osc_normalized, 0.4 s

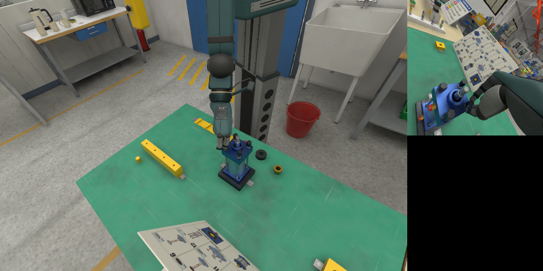R 388 474 183, 0 0 -100, 59 81 0, 3, tips 15 33 125, 16 57 126, 7 45 75. Base. Camera 581 817 645, -24 -65 -72, -89 45 -11

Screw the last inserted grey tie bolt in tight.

[0.000, 0.000, 0.000, 0.000, 0.000, 0.000, 0.75, -0.033, -0.091, 0.015, 0.004, 0.087, 0.018, 0.000, 0.000, 0.000, 0.000, 0.000, 0.000]
